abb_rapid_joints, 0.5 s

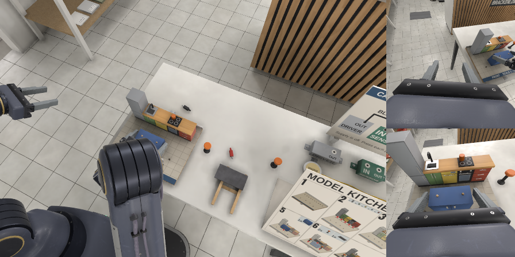R joints -41 61 7 115 60 -61 149, 463 66 898, 83 0 -56, 0 -100 0, 110. L joints -19 17 -79 120 80 59 47, 417 398 1029, 77 -28 -57, -34 -94 0, 59. Torso joints 533. Base. Camera 237 -212 1687, 38 18 -91, 43 -90 0
T_ROB_R: MoveAbsJ [-40.6,61.3,6.8,115.3,60.3,-61.3,149.1], vmax, fine, tool0;
T_ROB_R: g_MoveTo 109.7;
T_ROB_L: MoveAbsJ [-19.4,16.9,-79.0,120.1,79.5,59.4,47.2], vmax, fine, tool0;
T_ROB_L: g_MoveTo 58.8;
Set_torso [532.6];
Set_base [0.0,0.0,0.0];

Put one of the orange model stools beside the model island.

T_ROB_R: MoveAbsJ [-36.2,49.1,5.6,123.0,65.8,-60.7,146.8], vmax, fine, tool0;
T_ROB_L: MoveAbsJ [-19.4,16.9,-79.0,120.1,79.6,59.5,47.2], vmax, fine, tool0;
Set_base [-0.1,0.1,0.0];
